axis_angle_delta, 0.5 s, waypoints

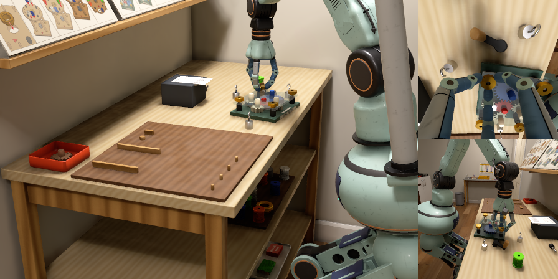R 342 -342 59, 0 0 -100, -84 54 0, 26, tips 0 -21 146, 18 10 147, -18 10 147. Base. Camera -100 1387 554, 32 -88 -36, -94 -33 -1

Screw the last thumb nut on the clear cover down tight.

position: 0.1 0.0 0.0; rotation: 0.00 0.00 1.00 48.0; gripper: 3.8; thumb: 0.0 -0.6 0.0; index: 0.5 0.3 0.0; middle: -0.5 0.3 0.0
base: 0.0 0.0 0.0
